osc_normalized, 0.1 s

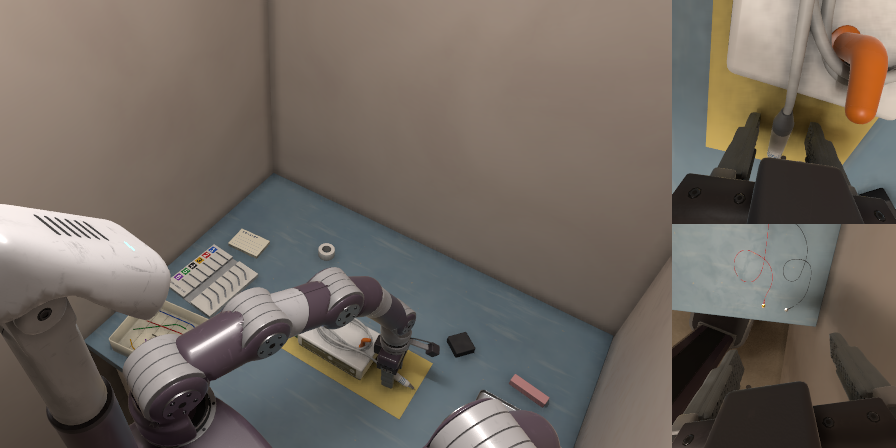R 403 -260 277, 0 0 -100, 59 -81 0, 94. L 565 139 26, 2 -7 -100, 91 42 -1, 50. Base. Camera -58 -302 1298, 47 51 -72, 77 -64 5

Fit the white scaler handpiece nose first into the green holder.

[0.000, 0.000, 0.000, 0.000, 0.000, 0.000, -1.00, 0.001, -0.002, 0.000, 0.001, 0.004, -0.001, 0.79, 0.000, 0.000, 0.000]
